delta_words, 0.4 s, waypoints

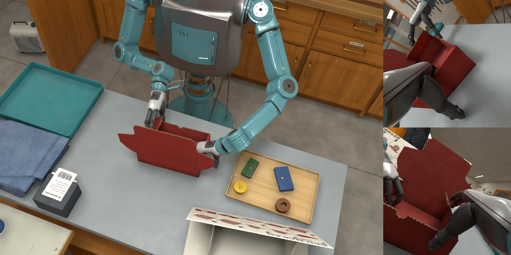R -97 1250 872, 2 83 -55, -35 -51 -78, 96, tips 15 -10 124, 21 118 116, 4 104 125. L 86 1322 758, -9 99 -15, 94 4 -34, 90, tips 16 5 124, 21 -98 127, 4 -102 125. Base. Camera 1337, 3 82 57, 100 -3 0

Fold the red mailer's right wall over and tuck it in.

R right 4 down 7 near 5 tipaway 5 ccw 1t500499500i500493505m501494501 L right 3 down 17 away 1 tipnear 1 tipright 3 close 15t501498501i502506501m500500500 B500500500
